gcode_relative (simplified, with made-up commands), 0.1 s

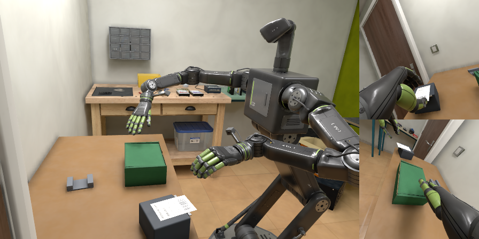R 593 -123 113, -6 10 -99, 46 89 6, 29, tips 56 104 74, 26 143 97, 4 153 102, -18 145 97, -40 123 85. L 461 323 145, 71 3 -70, -62 -43 -65, 36, tips 15 -21 125, 21 -72 125, 4 -72 125, -12 -73 122, -27 -75 110. Base. Camera 680 984 547, -21 -93 -32, -98 20 5

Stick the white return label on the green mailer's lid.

T1 G91 G1 X0.0 Y0.4 Z0.3 A0.0 B-0.2 C0.1 S28.8
T2 G91 G1 X-3.4 Y9.2 Z-1.8 A3.5 B0.8 C-0.9 S35.7
